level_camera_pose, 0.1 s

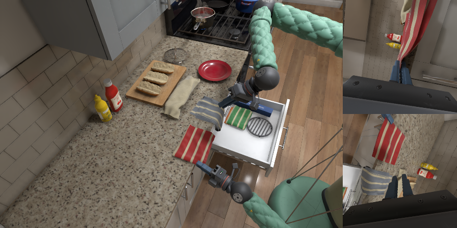R 163 726 645, -70 71 5, -69 -66 -30, 13. L 50 925 469, -77 -4 63, -3 100 2, 4. Base. Camera 1366, -6 76 64, 100 8 0
R541681411430571505431434470013 L512731367423496563497600502004 B500500500

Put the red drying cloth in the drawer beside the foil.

L512731367423496563497600502000
